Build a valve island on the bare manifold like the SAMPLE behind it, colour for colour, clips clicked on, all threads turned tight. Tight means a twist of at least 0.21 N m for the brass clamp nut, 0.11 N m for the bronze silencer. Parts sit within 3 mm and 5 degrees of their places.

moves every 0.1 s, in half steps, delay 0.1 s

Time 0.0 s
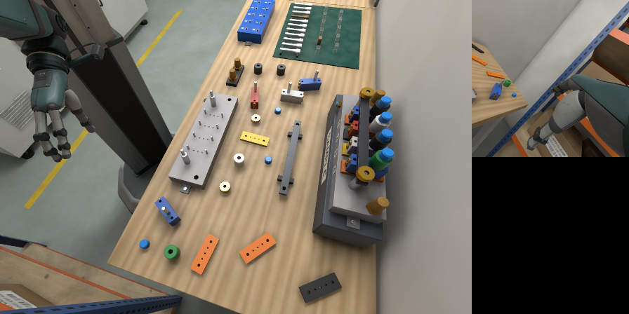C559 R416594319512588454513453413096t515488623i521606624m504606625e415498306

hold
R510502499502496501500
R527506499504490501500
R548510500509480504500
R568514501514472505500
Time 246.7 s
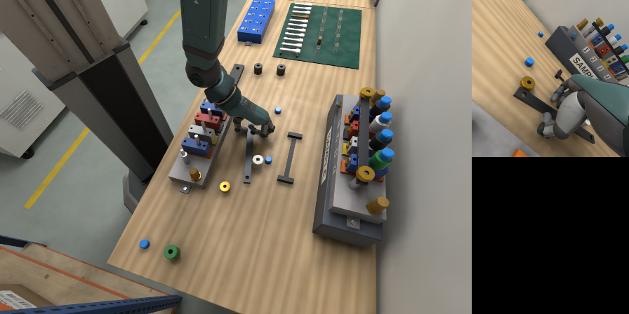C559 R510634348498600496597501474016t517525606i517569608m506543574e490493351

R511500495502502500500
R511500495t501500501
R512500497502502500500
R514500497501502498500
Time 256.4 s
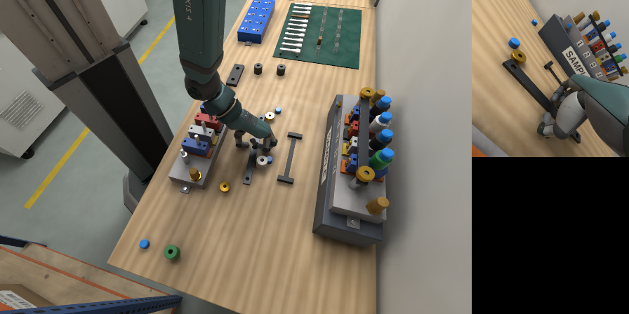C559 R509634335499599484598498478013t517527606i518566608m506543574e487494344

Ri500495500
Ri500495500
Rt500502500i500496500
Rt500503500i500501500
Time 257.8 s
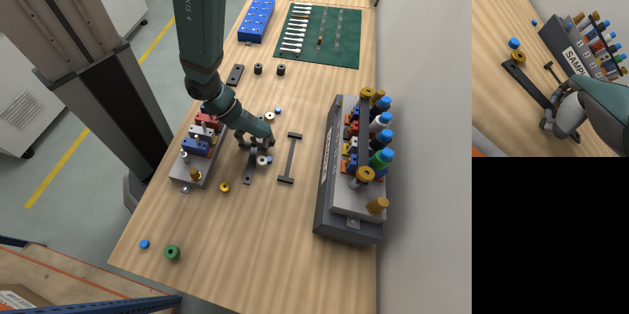C559 R510634335499599484598497478005t518532606i519560608m506544567e487494344

R500502500
Rm500500497
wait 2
R500498500m500501499
R500496500
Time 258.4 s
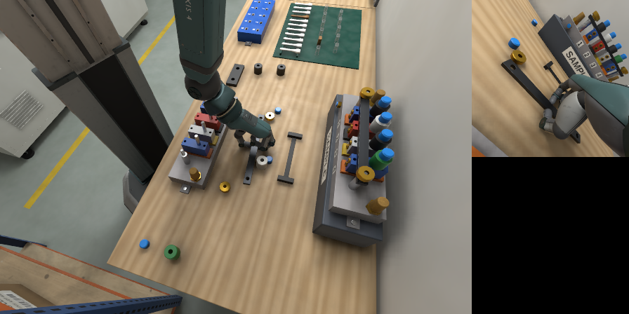C559 R510634336499599484598497478005t518532607i519560608m506544563e487494344

R500492500
R500488500
R500484500
R500480498
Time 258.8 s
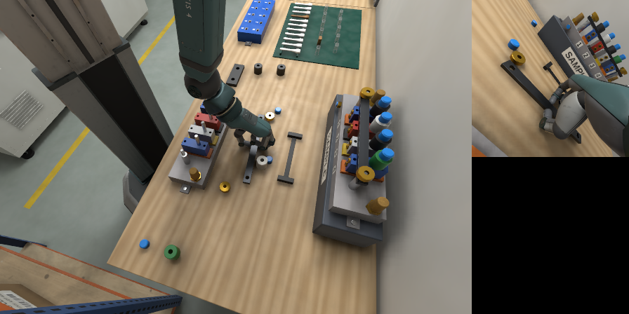C559 R509633336499599484598498478006t518532607i519560608m506545563e487492344

R500476500
R500474500
R500472500
R498474500
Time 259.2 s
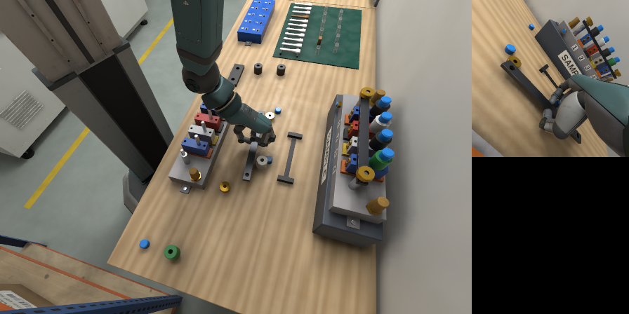C559 R510628335499599484598497478006t518532607i519560608m506545563e487487344

R500474500
R500476500
R500478500
R500484500
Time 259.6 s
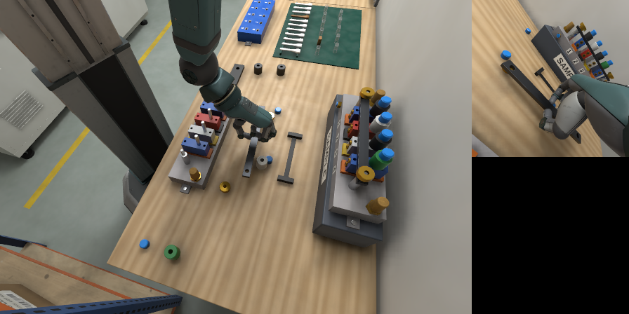C559 R509622336499599484598498478006t518532607i519560608m506545563e486483344

hold
hold
hold
R515498494
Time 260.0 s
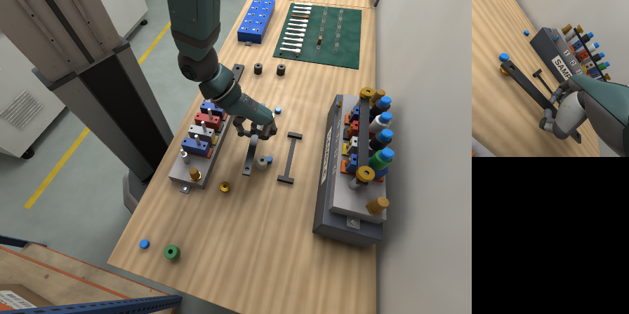C559 R509622335499599484598498478006t518532607i519560608m506545563e486482344

R530498488
R544498485
R549498481
R553498481
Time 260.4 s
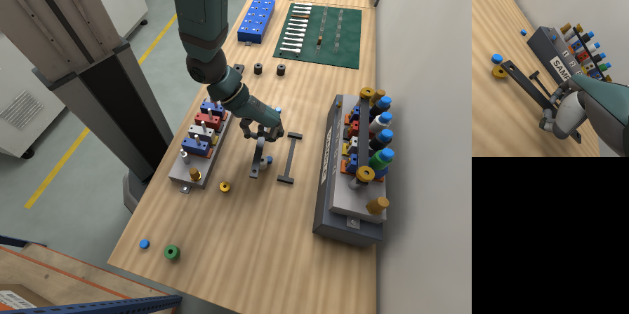C559 R518622332499599484598498478006t518532607i519560608m506545563e486482344

R555498480500500500500
R553498482500498500500
R551500483
R542510485
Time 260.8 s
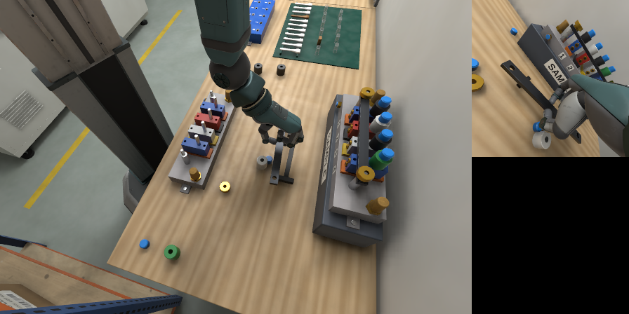C559 R527622329499599484598498479006t518532607i519560608m506545563e487483345

R530522488
R515530494
R506530499
R500526502
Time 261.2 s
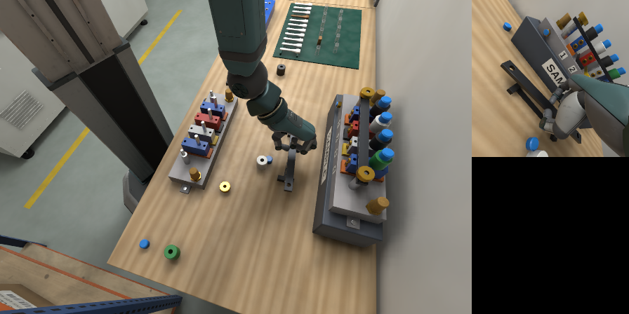C559 R533627327499599485598498479006t518532607i519560608m506545563e487489345

R499520502
R500516500
R500512500
R500506500
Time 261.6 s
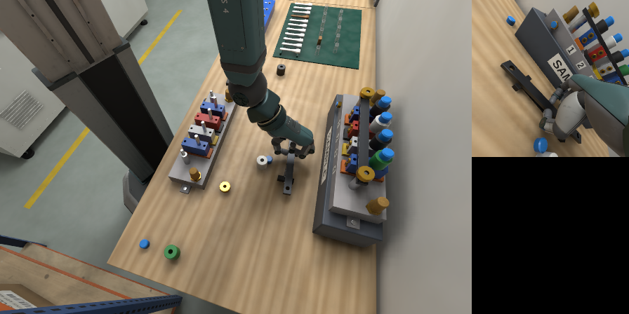C559 R533631327499599484598498479006t518532607i519560608m506545563e487493345

hold
hold
R500500500
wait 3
R500498500
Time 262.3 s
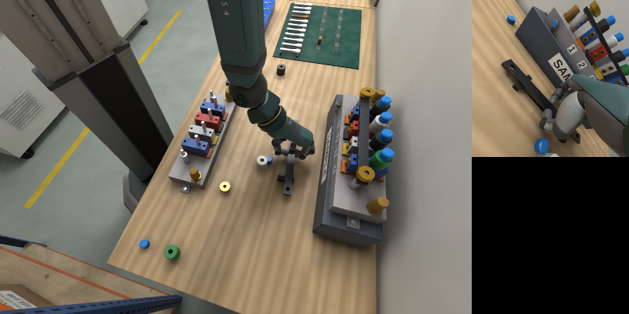C559 R533631327499599484598498479006t518532607i519560608m506545563e487493345

hold
hold
hold
R500500500t501508496i501492495
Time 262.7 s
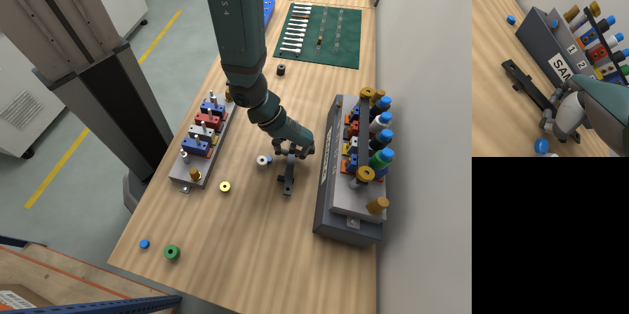C559 R533631327499599485598498479006t518532607i519560608m506545563e487493345

Rt500502499i500497499
Rt500499500i500501500
Rt500496501i500503500
Rt500494501i500506500m500500501
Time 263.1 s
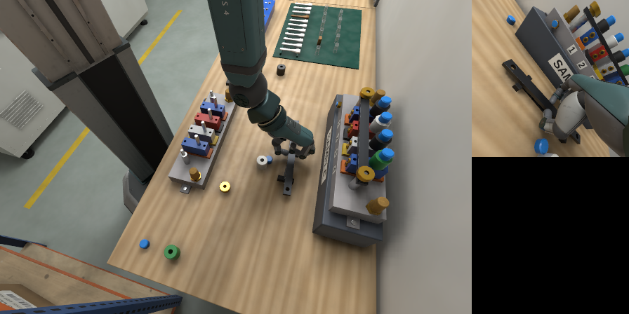C559 R533631327499599484598498479008t518530607i518562608m506545563e487493345

Rt499493499i499507499m500499505
Rt499498499i499504500m500500506
Rm500500506
Rm500500506
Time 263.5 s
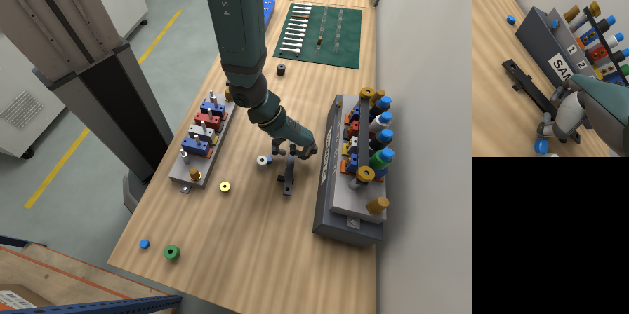C559 R533631327499599485598498479015t517526607i517568608m506544570e487493345

Rt500501500m500499505
R500498500
R499486502
R499474504
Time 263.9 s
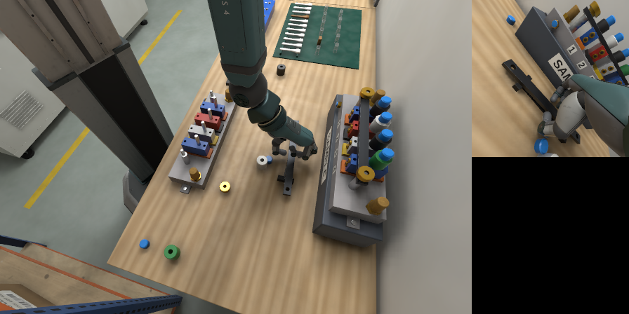C559 R533630327499599485598498479014t517526607i517568608m506543574e487492345

R500464506500498500500
R500460506
R500462506
R499468504
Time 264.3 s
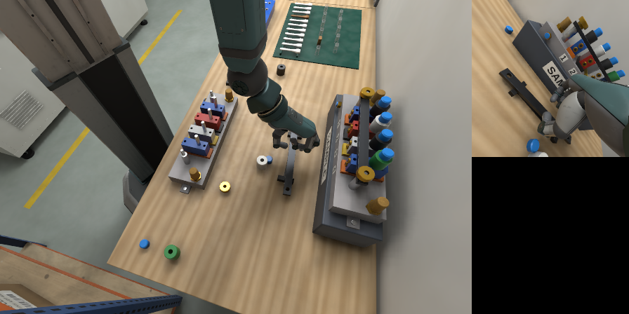C559 R533622328499599484598498480014t517526607i517568608m506543574e487484346

R500482502
hold
hold
R500486500
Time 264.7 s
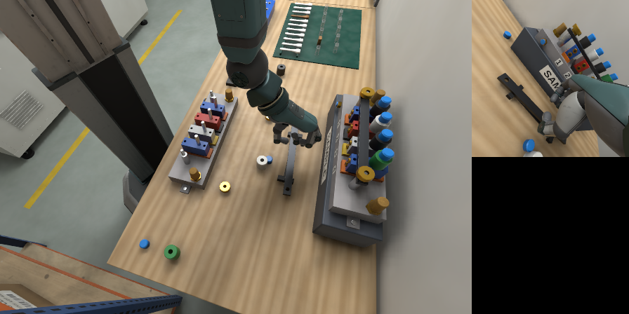C559 R533620329499599485598498480014t517526607i517568608m506543574e487482346

R500474500
R500470500
R498474500
R500484500
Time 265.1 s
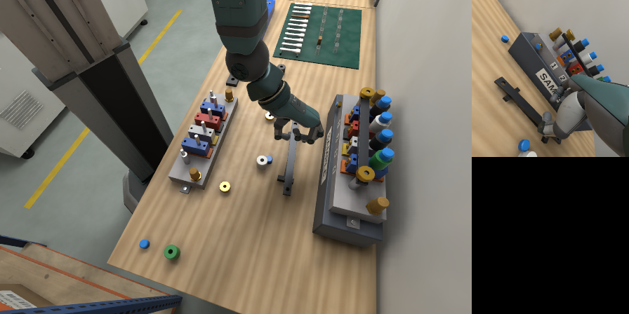C559 R533614329499599485598498480014t517526607i517568608m506543574e486477346

R500494500
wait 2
Rt500499501i499501502
Rt501494508i498508510
Rt500481516i497522516
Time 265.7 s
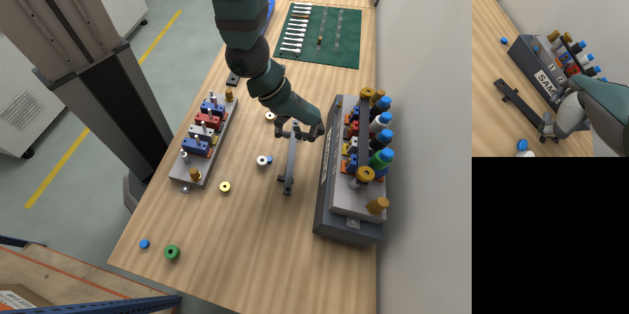C559 R533614329499599485598498480017t517524609i516571612m506543574e486476346

Rt500470515i499530512
Rt501470508i501524505
Rt499481501i501512500
Rt498491499i501506499
